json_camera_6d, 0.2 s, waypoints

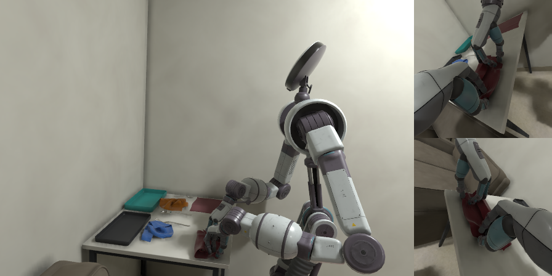R 54 491 1411, -8 99 12, -79 1 -62, 8, tips 22 46 152, 30 73 154, 6 75 154. L 39 511 1261, -12 97 22, 55 24 -80, 18, tips 23 -42 151, 30 -81 154, 6 -81 154. Base. Camera 704, 6 -99 -14
{"right": {"position": [0.054, 0.491, 1.411], "rotation": [0.612, 0.147, -0.777, -0.787, 0.011, -0.617], "gripper": 0.008, "thumb": [0.022, 0.046, 0.152], "index": [0.030, 0.073, 0.154], "middle": [0.006, 0.075, 0.154]}, "left": {"position": [0.039, 0.511, 1.261], "rotation": [0.827, -0.027, 0.561, 0.550, 0.244, -0.799], "gripper": 0.018, "thumb": [0.023, -0.042, 0.151], "index": [0.030, -0.081, 0.154], "middle": [0.006, -0.081, 0.154]}, "base": [0.000, 0.000, 0.000]}

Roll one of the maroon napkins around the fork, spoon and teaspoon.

{"right": {"position": [0.054, 0.494, 1.411], "rotation": [0.612, 0.147, -0.777, -0.787, 0.011, -0.617], "gripper": 0.011, "thumb": [0.022, 0.042, 0.153], "index": [0.030, 0.073, 0.154], "middle": [0.006, 0.075, 0.153]}, "left": {"position": [0.038, 0.516, 1.264], "rotation": [0.828, -0.027, 0.561, 0.549, 0.246, -0.799], "gripper": 0.007, "thumb": [0.023, -0.051, 0.149], "index": [0.030, -0.072, 0.152], "middle": [0.006, -0.076, 0.152]}, "base": [0.000, 0.000, 0.000]}
